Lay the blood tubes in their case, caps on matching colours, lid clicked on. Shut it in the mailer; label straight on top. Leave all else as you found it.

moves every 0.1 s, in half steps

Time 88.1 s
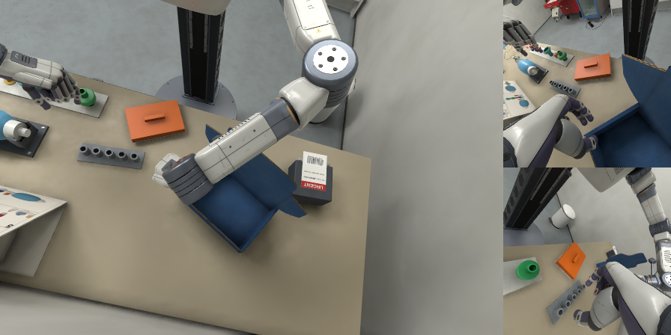C569 R413658336509595470595501531032t515514624i515579625m506544575r490540566l478539559e346625408 L488674298525596490574474438025t515473624i524433626m506433625r490460566l478461559e552599332

hold
hold
hold
hold
L500516498
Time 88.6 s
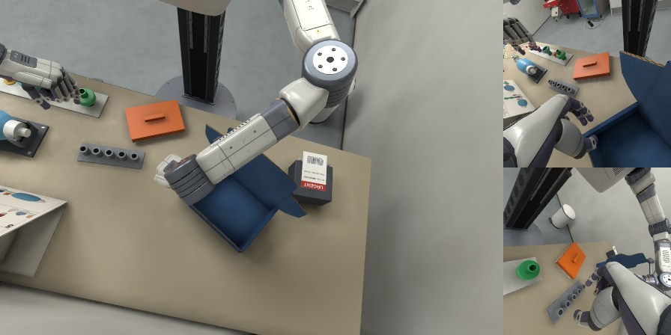C569 R413658337509595470595501531032t515514624i515579625m506544575r490540566l478539559e346625408 L488675298525596490574474438025t515473624i524433626m506433625r490460566l478461559e553600332

L500532498500502500500
L500544498
L498542496
L498538498
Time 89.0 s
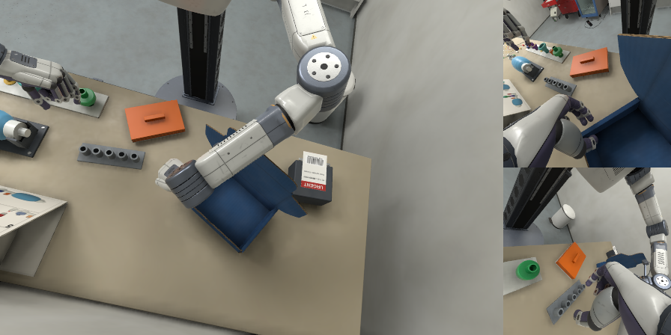C569 R413658336509595470595501531032t515514624i515579625m506544575r490540566l478539559e346625408 L488682297525596490573474437025t515473624i524433626m506433625r490460566l478461559e551604331

L498532498
L500518500
L500508500
hold
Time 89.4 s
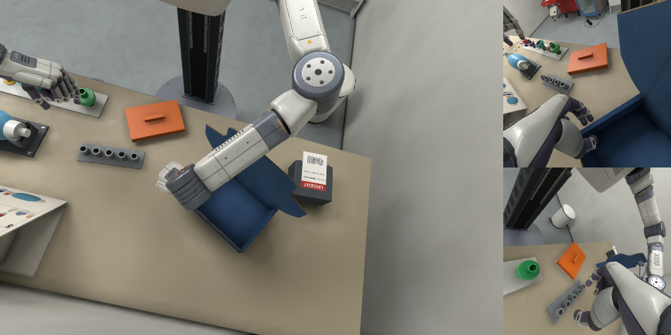C569 R413658336509595470595501531032t515514624i515579625m506544575r490540566l478539559e346625408 L488686297525596490573474437025t515473624i524433626m506433625r490460566l478461559e550607331

Lt500496501i500506500m500505500
hold
Lt500495500i500507500m500505500
Lt500494500i500507500m500505500
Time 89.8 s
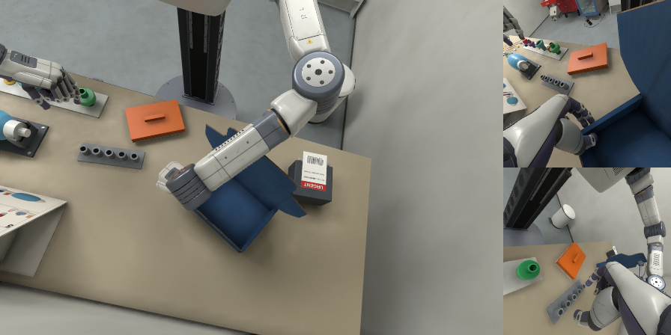C569 R413658336509595470595501531032t515514624i515579625m506544575r490540566l478539559e346625408 L488686297525596490573474437014t515469625i524440626m506438625r490460566l478461559e550607331

Lt500494500i500507500m500505500
Lt500495500i499507500m500506500
Lt500499499i499502499m500506500
Lm500503500
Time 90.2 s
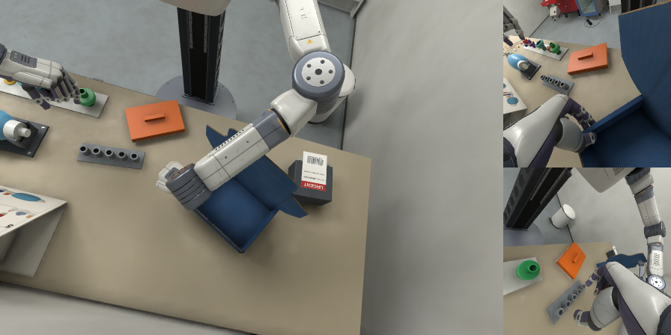C569 R413658337509595470595501531032t515514624i515579625m506544575r490540566l478539559e346625408 L488686297525596490573474437008t515468625i524444626m506444626r490460566l478461559e550607331

Lt501487496i499508497m500503497r500500499
Lt502476492i498512496m499507495r500500497l501500497
Lt503470488i497515495m499510494
Li496515494r500500497
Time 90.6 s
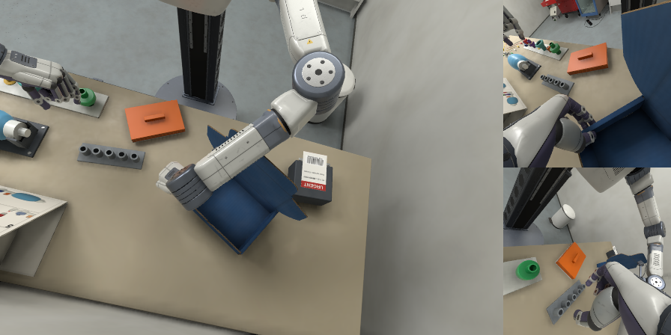C569 R413658337509595470595501531032t515514624i515579625m506544575r490540566l478539559e346625408 L488686297525596490573474437005t515465625i525446626m506444625r490460563l479461557e550607331

Lm499511495r500500497l501499498
Ll501499498
Lr500500497l500500498
Lr500500497l500500498
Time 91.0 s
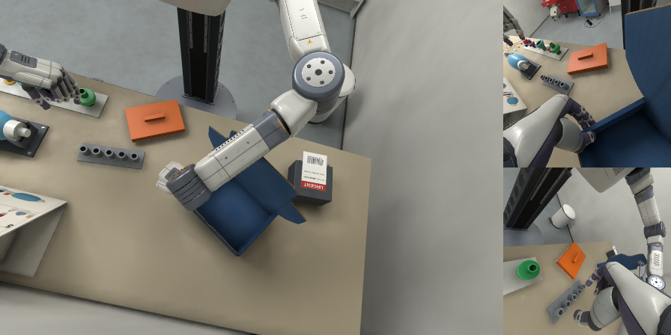C569 R413658336509595470595501531032t515514624i515579625m506544575r490540566l478539559e346625408 L488686297525596490573475437005t515465625i524446626m506445625r490460560l479460554e550607331

hold
L500500498498498500500r500499497l500499498
L492500487498484500500
L485500476500470500500e486494498
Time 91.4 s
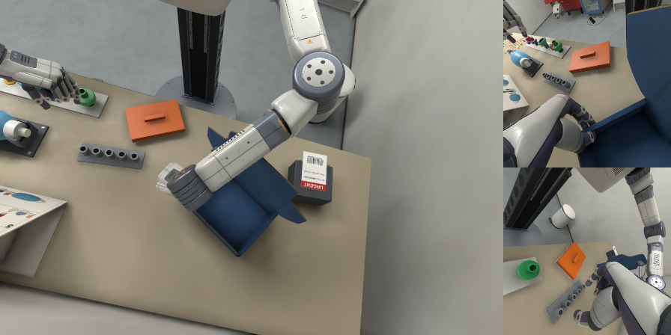C569 R413658337509595470595501531032t515514624i515579625m506544575r490540566l478539559e346625408 L487686296525596491577474442005t514465625i524446626m506444625r490459557l479459552e551607331

L480500468500460500500r499499499l500499499e481498496
L480500468500458500500e486500498
L480500470500458500500e486500498
L484500470500460500500r500498499e488502497
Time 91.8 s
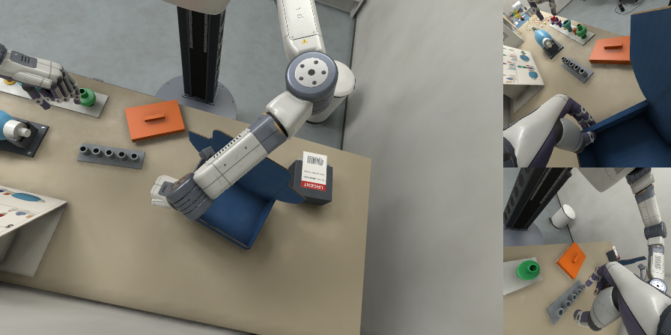C569 R413658337509595470595501531032t515514624i515579625m506544575r490540566l478539559e346625408 L483686290527596500590475465005t514465625i524446626m506444625r490458556l478458551e547607331

L486500467498460498500e488502497
L488500467498460498500e492504499
L490498465500458500500e490494499
L492502467500458500500
